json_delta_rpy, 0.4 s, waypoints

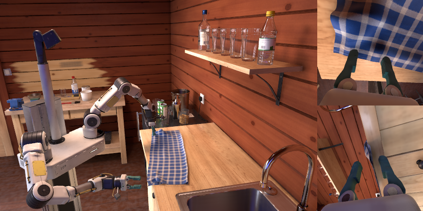R 466 106 909, 84 54 0, 0 0 -100, 36. L 217 592 945, 10 8 -99, 58 -82 0, 49. Camera 1156 -663 1678, -55 77 -32, 82 57 -3

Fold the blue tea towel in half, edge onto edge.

{"right": {"position": {"x": -0.2, "y": -0.4, "z": -0.2}, "rotation": {"roll": 0.1, "pitch": -0.1, "yaw": 0.0}}, "left": {"position": {"x": -0.3, "y": 1.7, "z": -13.8}, "rotation": {"roll": -2.0, "pitch": 2.6, "yaw": -0.4}}}
